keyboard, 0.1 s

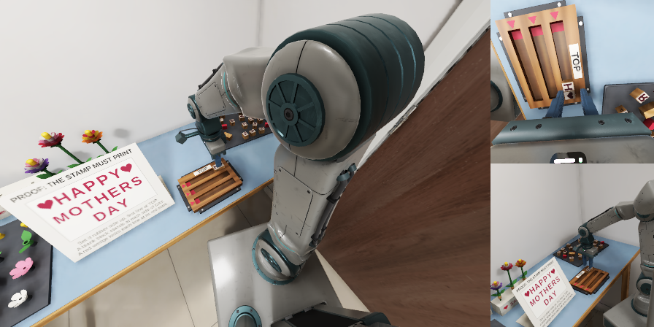R -108 470 385, 0 100 0, -50 0 87, 32. Camera 530, 0 79 62, 100 0 0

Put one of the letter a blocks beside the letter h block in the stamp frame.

> d6 r2 w19 e6
